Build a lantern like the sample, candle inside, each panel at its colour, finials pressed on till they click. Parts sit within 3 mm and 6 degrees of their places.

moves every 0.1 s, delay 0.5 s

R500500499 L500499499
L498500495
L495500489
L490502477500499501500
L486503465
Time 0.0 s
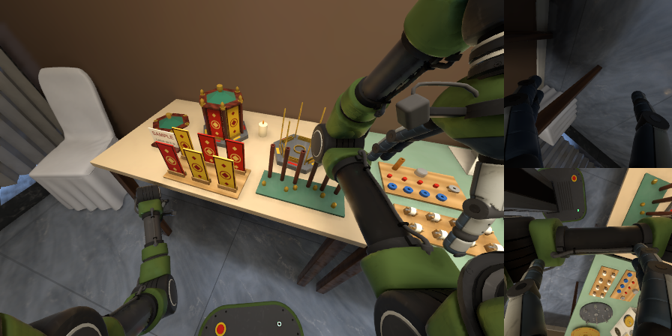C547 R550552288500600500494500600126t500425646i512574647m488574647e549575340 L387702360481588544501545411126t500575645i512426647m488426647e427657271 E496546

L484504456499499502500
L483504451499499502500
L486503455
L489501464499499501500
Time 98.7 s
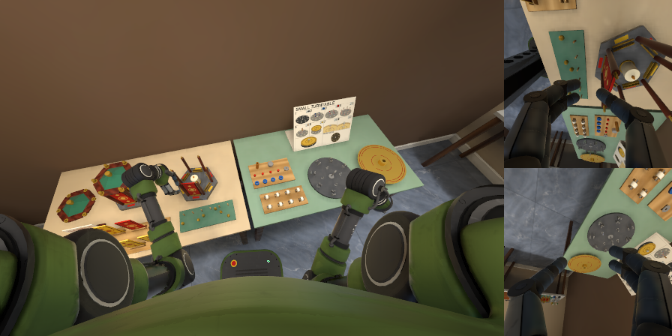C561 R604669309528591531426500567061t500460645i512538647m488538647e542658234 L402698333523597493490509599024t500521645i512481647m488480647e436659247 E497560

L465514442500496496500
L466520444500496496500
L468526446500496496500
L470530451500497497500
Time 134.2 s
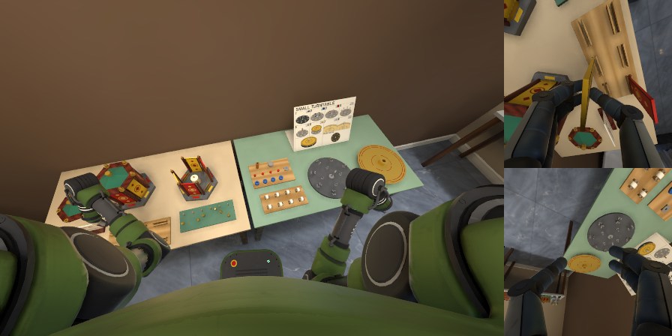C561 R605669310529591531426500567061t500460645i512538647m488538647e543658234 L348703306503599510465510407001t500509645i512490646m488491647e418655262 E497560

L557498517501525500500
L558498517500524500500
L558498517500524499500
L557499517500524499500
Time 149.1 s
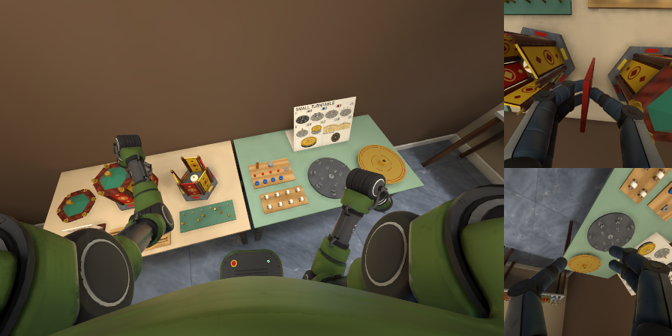C561 R605669309529591531426500567061t500460645i512538647m488538647e543658234 L365702360510599501401510491001t500509645i512491646m488491646e417647284 E497560

L531518530501523500500
L528518523501519500500
L522518515501514500500
L514512507
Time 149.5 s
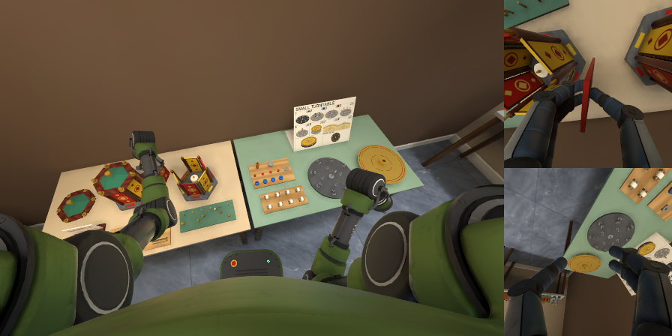C561 R605669309529591531426500567061t500460645i512538647m488538647e542658234 L376707371510599498402510518001t500509645i512491646m488491646e420645289 E497560

hold
hold
hold
hold
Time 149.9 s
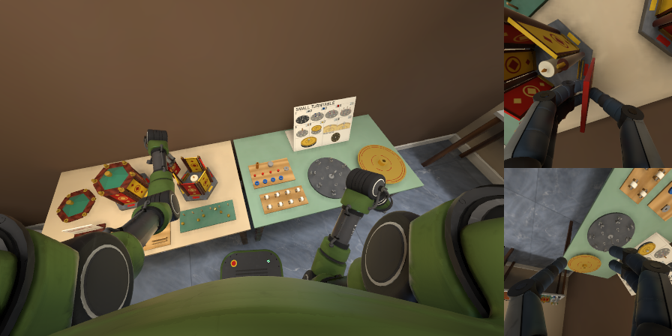C561 R604669309529591531426500567061t500460645i512538647m488538647e542658234 L385713380509599496409510540001t500509645i512491646m488491646e422643293 E497560

L504500497
L508501494501500499500
L513502492
L514502491501501499500
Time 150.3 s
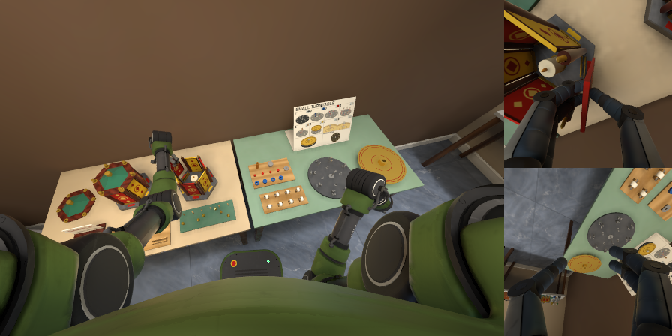C561 R605669309529591531426500567061t500460645i512538647m488538647e542658234 L387715380509599496410510543001t500509645i512491646m488491646e423643294 E497560

L515502491
L513502492
L509505494
L505508497
L502511499
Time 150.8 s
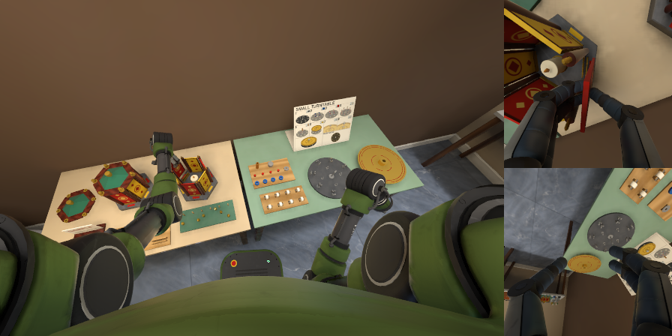C561 R605669309529591531426500567061t500460645i512538647m488538647e542658234 L389715379510599497410510543001t500509645i512491646m488491646e425645291 E497560

L501512499
L500511499
L500510499
L500507499
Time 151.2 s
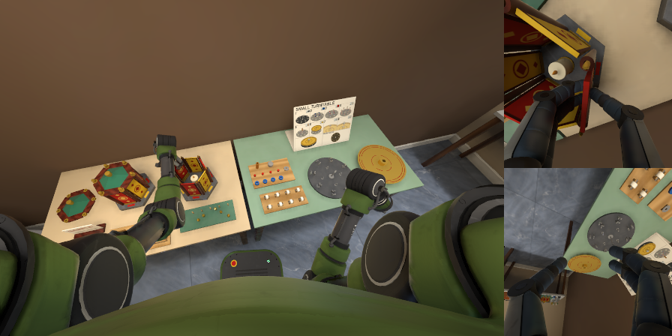C561 R604669309529591531426500567061t500460645i512538647m488538647e542658234 L393717377510599497411510544001t500509645i512491646m488491646e426647288 E497560

hold
hold
hold
hold
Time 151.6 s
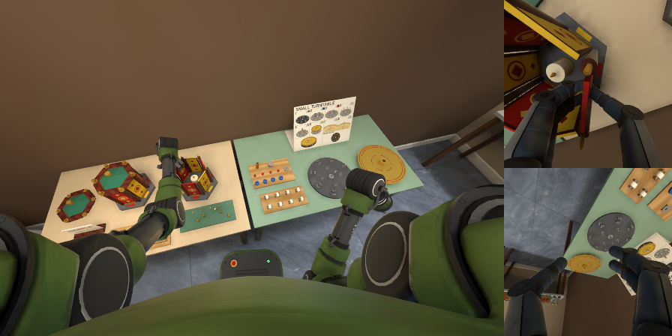C561 R605669309529591531426500567061t500460645i512538647m488538647e542658234 L393721377510599497411511544001t500509645i512491646m488491646e426646289 E497560

hold
L500500498
hold
hold
L499501499t500495498i500505498m500505498
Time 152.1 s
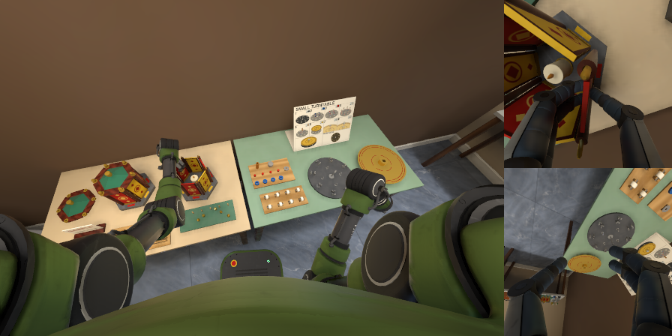C561 R604669309529591531426500567061t500460645i512538647m488538647e542658234 L393722377510599497411511544001t500509645i512491646m488491646e426646290 E497560

L500502499t500501500i500501500m500500501
Lt500502500i500498500m500498500
L500500498t500503500i500497500m500497500
L500491499t500503500i500496500m500496500
L500479499m500497500
L500464499t500502500
L500452497t500504500i500496500m500496500
L499445488t500512500i500489500m500488500
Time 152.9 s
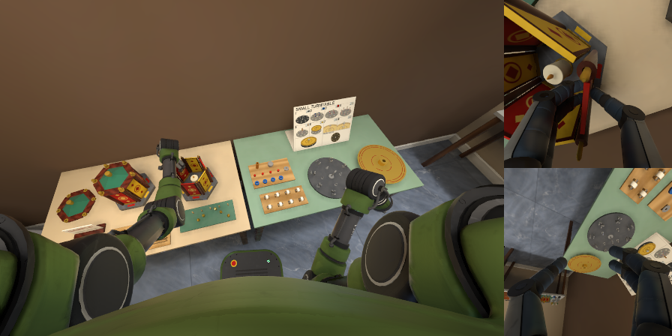C561 R604669309529591531426500567061t500460645i512538647m488538647e542658234 L393723377510599497411511544006t500512645i512489647m488489647e426646290 E497560

L497445476500500501500t500517500i500483500m500483500
L495451462500500502500
L493459451500500502500
L492467443500501503500
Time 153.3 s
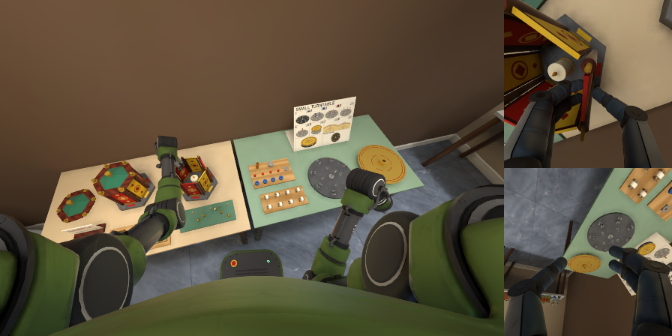C561 R605669309529591531426500567061t500460645i512538647m488538647e542658234 L393714377510599497411510544012t500515645i512486647m488486647e426647287 E497560

L491472439500501503500
L491478437500501503500
L491482435500501504500
L491486435500501504500
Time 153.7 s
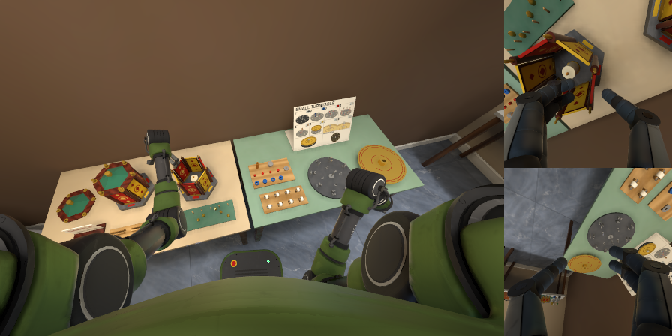C561 R604669309529591531426500567061t500460645i512538647m488538647e542658234 L391697367508600498411508544044t500531645i512470647m488470647e428652278 E497560

L491488438501501504500
L493490449501500503500
L495492462500500503500
L497495478
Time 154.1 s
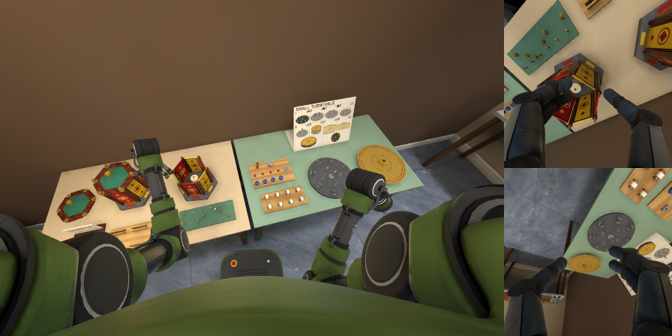C561 R604669309529591531426500567061t500460645i512538647m488538647e542658234 L388688345504600499411504545046t500532645i512469647m488469647e431657263 E497560

hold
hold
hold
hold
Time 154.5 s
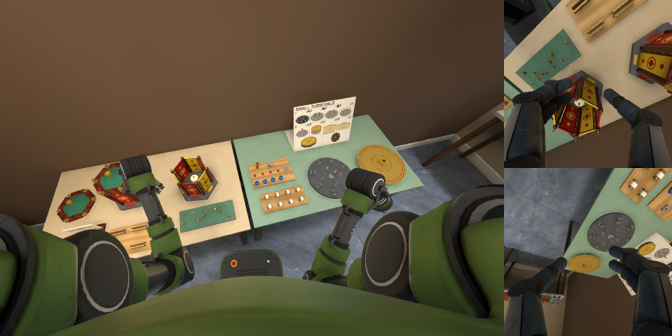C561 R604669310529591532426500567061t500460645i512538647m488538647e542658235 L385685330501600501411500546046t500532645i512469647m488469647e436659249 E497560

hold
B500502500
B500507498
B500514496
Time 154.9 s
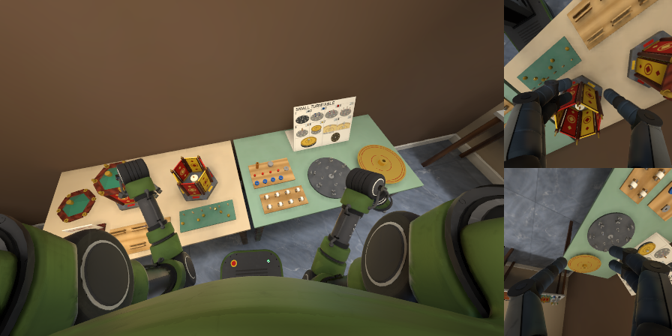C561 R604669310529591531426500567061t500460645i512538647m488538647e543658234 L385685327500600500411500546046t500532645i512469647m488469647e437659247 E497560

B499522494
B499530493
L496501498 B499538491
B499544489
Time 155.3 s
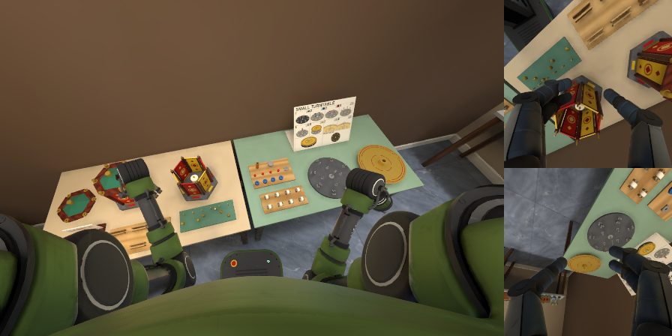C561 R604670310528591531426500567061t500460645i512538647m488538647e542658234 L384684327499600500411500546046t500532645i512469647m488469647e436659247 E497560

B498550487
B498555486
B499560485
B499564484
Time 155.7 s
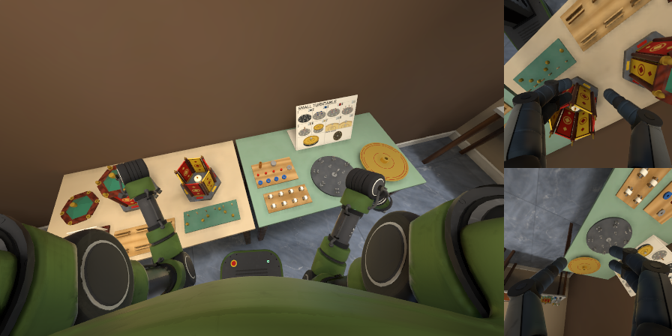C561 R604670310528591531426500567061t500460645i512538647m488538647e541658234 L384684327499600500411500546046t500532645i512469647m488469647e435659247 E497560

B499567482
B498570482
B499571482
B498571482
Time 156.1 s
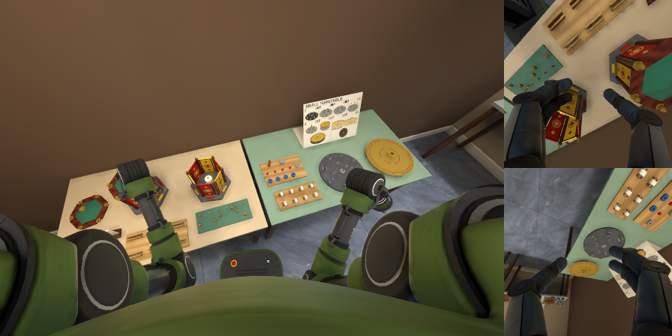C561 R604669310528591531426500567061t500460645i512538647m488538647e542658235 L385684327499600500411500546046t500532645i512469647m488469647e436659248 E497560

B499571482
B498570482
B499567483
B498564484
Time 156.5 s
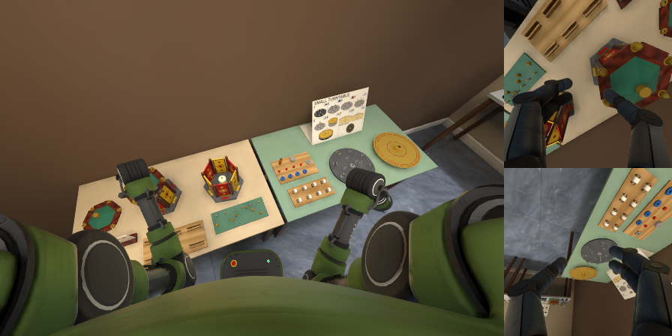C561 R604669310528591531426500567061t500460645i512538647m488538647e542658235 L385685327499600500411500546046t500532645i512469647m488469647e437659247 E497560

B499560485
B499556485
B499550487
B498544489
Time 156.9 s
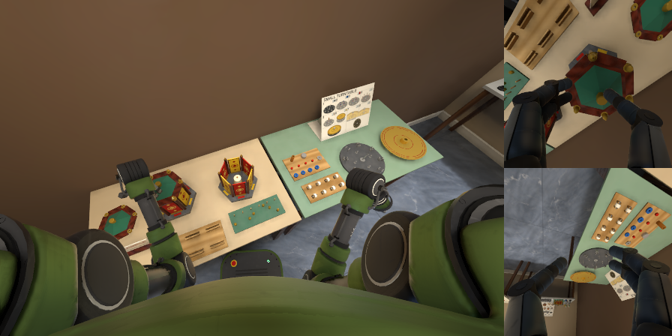C561 R605669310529590531426500567061t500460645i512538647m488538647e543658235 L385685327500600500411500546046t500532645i512469647m488469647e437659248 E497560

B499537491
B499530492
B499523494
B499515496
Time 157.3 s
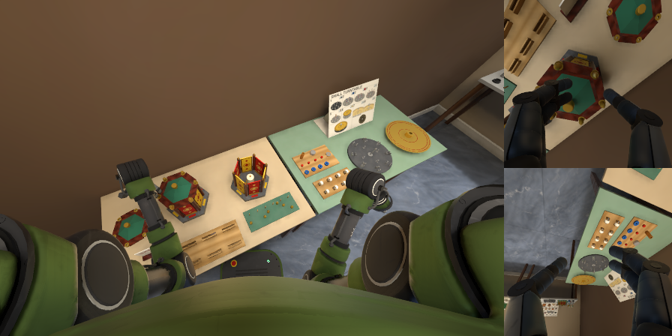C561 R605669310529590531426500567061t500460645i512538647m488538647e543658235 L385685327500600500411500546046t500532645i512469647m488469647e438659248 E497560

hold
hold
hold
hold
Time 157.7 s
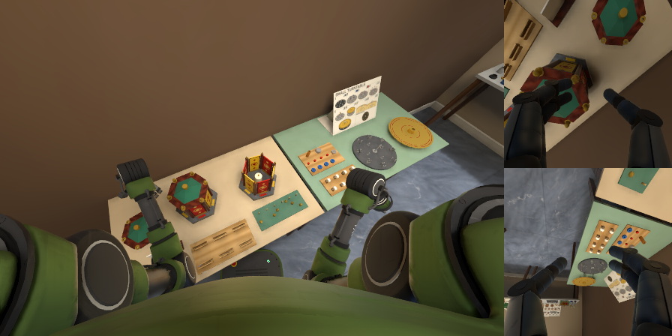C561 R605669310529590531426500567061t500460645i512538647m488538647e544658235 L386685327500600500411500546046t500532645i512469647m488469647e439659247 E497560

hold
hold
L492507494500499500500
L485515489500497499500
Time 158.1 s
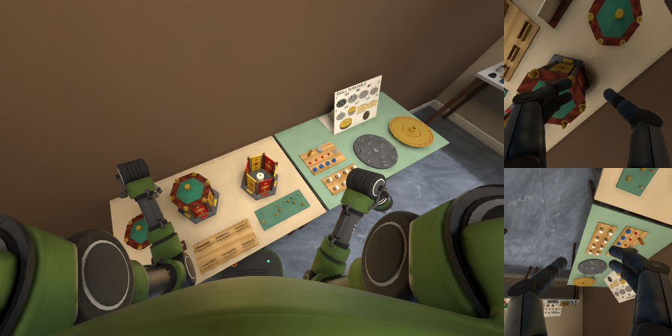C561 R605669310529591531426500567061t500460645i512538647m488538647e543658235 L385685327500600500411500546046t500532645i512469647m488469647e437659247 E497560

L474528480500495499500
L466537474500493499500
L460544470499492499500
L457547469499492499500
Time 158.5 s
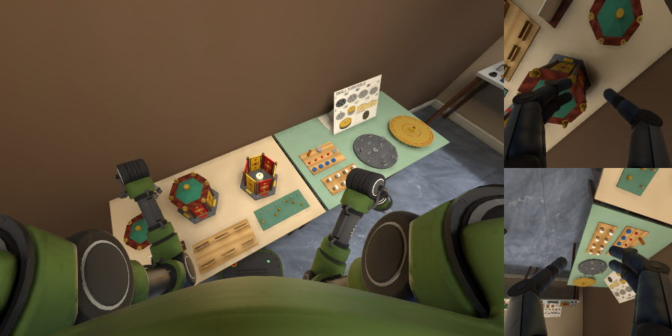C561 R605669310529591531426500567061t500460645i512538647m488538647e543658234 L385685327500600500411500545046t500532645i512469647m488469647e437659247 E497560

L456548468499492499500
L456549468500492499500
L457549469500491499500
L458550469500491500500
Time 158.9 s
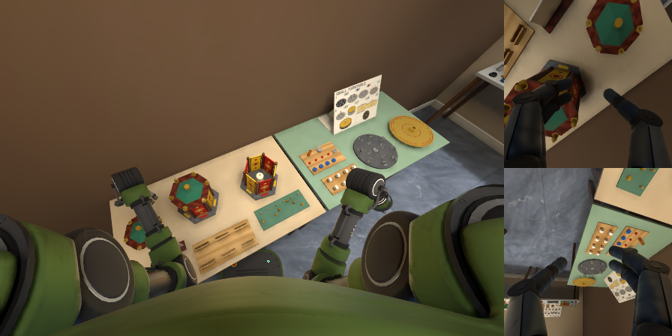C561 R604669310528591531426500567061t500460645i512538647m488538647e542658234 L374696320501600499408502539046t500532645i512469647m488469647e438659245 E497560

L459551470500492500500
L462550472500493500500
L470543478500494500500
L480534485
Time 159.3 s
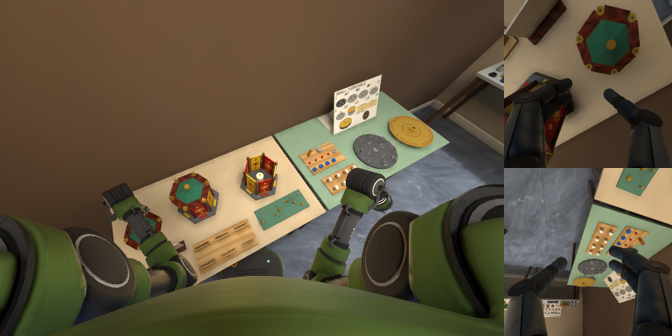C561 R605669310528591531426500567061t500460645i512538647m488538647e543658235 L360712310504600498405504530046t500532645i512469647m488469647e437659246 E497560

L489521492
hold
L499502498
hold
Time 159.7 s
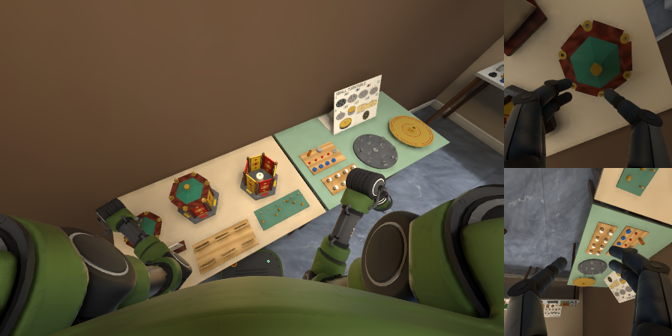C561 R605669310528591531426500567061t500460645i512538647m488538647e543658235 L347729301505600499403506522046t500532645i512469647m488469647e431659249 E497560

hold
hold
hold
hold
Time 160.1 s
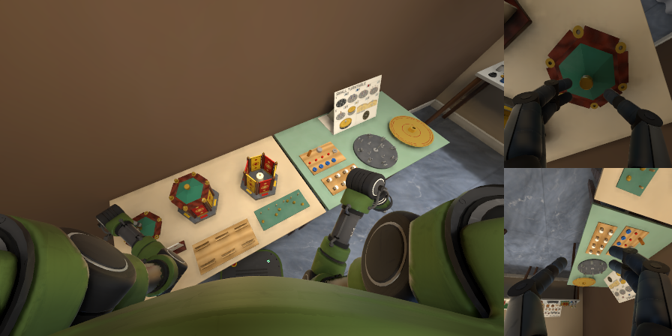C561 R605669310529591531426500567061t500460645i512538647m488538647e543658235 L345734300505600499402505520046t500532645i512469647m488469647e429659250 E497560

L501499500
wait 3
L501504500t500496500i500504500m500505500
L503510500t500495500i500505500
L503519500501500500500t500495500i500505500m500506500
